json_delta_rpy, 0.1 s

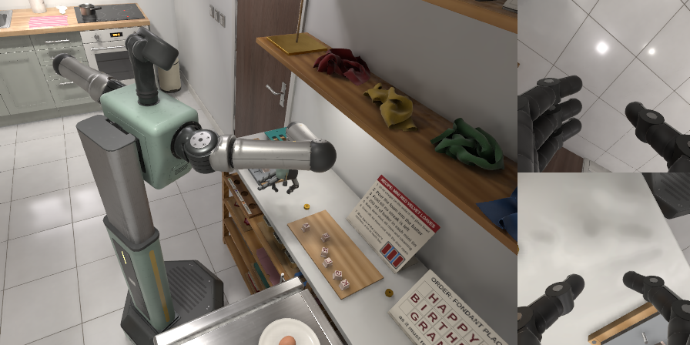R 436 -315 101, -2 5 -100, -56 82 5, 35, tips 0 -27 145, 23 101 131, 0 26 146, -23 102 129. L 250 699 -5, -1 0 -100, -19 98 0, 40, tips 0 29 145, 23 -28 147, 0 -28 147, -23 -28 147. Base. Camera -474 -856 1104, 60 45 -66, 64 -76 6

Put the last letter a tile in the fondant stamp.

{"right": {"position": {"x": -8.1, "y": -22.0, "z": 0.1}, "rotation": {"roll": -0.2, "pitch": -0.1, "yaw": 4.2}}}
